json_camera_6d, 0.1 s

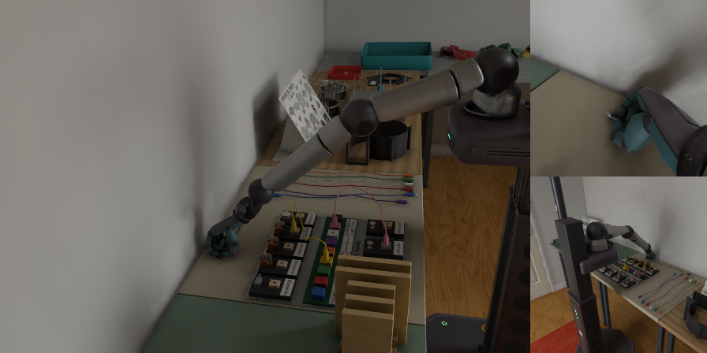R -132 242 1496, -3 99 14, -96 -7 26, 2, tips 18 34 106, 18 57 108, 6 43 68, -9 40 61, -21 39 55. Base. Camera 885, -6 -89 -46
{"arm": {"position": [-0.132, 0.242, 1.496], "rotation": [-0.272, 0.126, -0.954, -0.962, -0.071, 0.265], "gripper": 0.002, "thumb": [0.018, 0.034, 0.106], "index": [0.018, 0.057, 0.108], "middle": [0.006, 0.043, 0.068], "ring": [-0.009, 0.040, 0.061], "little": [-0.021, 0.039, 0.055]}, "base": [0.000, 0.000, 0.000]}

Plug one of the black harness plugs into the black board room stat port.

{"arm": {"position": [-0.131, 0.225, 1.489], "rotation": [-0.272, 0.127, -0.954, -0.962, -0.070, 0.265], "gripper": 0.000, "thumb": [0.018, 0.039, 0.103], "index": [0.019, 0.051, 0.104], "middle": [0.006, 0.043, 0.065], "ring": [-0.010, 0.040, 0.058], "little": [-0.021, 0.040, 0.053]}, "base": [0.000, 0.000, 0.000]}
